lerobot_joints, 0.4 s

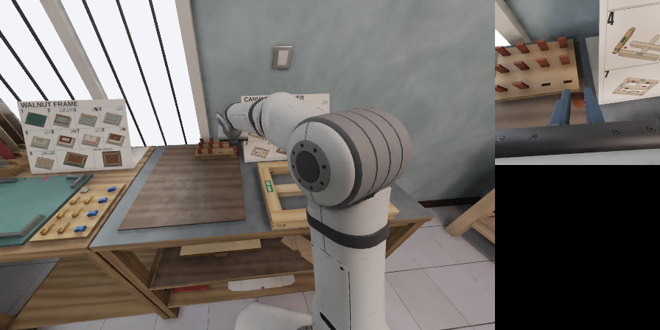R joints -36 17 90 -26 37 39, 622 335 112, 64 14 -76, 22 -98 0, 19. Torso joints 255. Base. Camera 9 166 461, 79 15 -60, 18 -98 0
{"j1.pos": -35.8, "j2.pos": 17.1, "j3.pos": 90.4, "j4.pos": -25.6, "j5.pos": 36.8, "j6.pos": 39.0, "grip.pos": 17, "t1.pos": 254.5, "forward.pos": 0.0, "left.pos": 0.0, "turn_left.pos": 0.0}

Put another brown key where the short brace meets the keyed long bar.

{"j1.pos": -27.0, "j2.pos": 13.1, "j3.pos": 91.3, "j4.pos": -8.6, "j5.pos": 53.8, "j6.pos": 21.8, "grip.pos": 16, "t1.pos": 254.5, "forward.pos": 0.0, "left.pos": 0.0, "turn_left.pos": 0.0}
